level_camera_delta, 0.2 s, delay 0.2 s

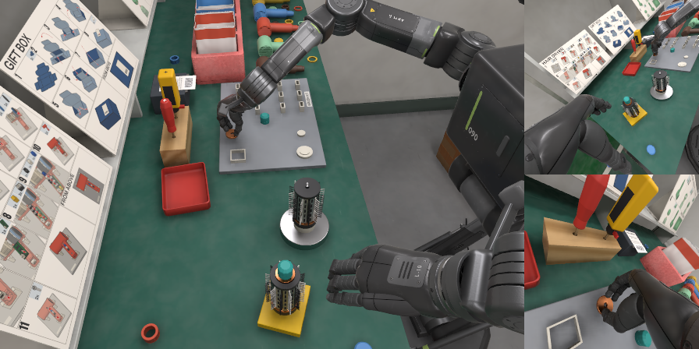R -114 786 896, 0 100 0, -71 0 71, 20, tips 16 30 123, 24 64 124, 6 66 125, -10 40 59, -21 41 53. L 144 506 250, 8 98 16, 89 0 -45, 96, tips 15 12 123, 21 -106 124, 4 -106 125, -13 -107 122, -28 -104 102. Base. Camera 840, -3 74 67, 100 3 0

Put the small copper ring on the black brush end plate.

R545460423500483500485t501508498i500498499m500496498r500501498l500501498 L500500499 B500500500
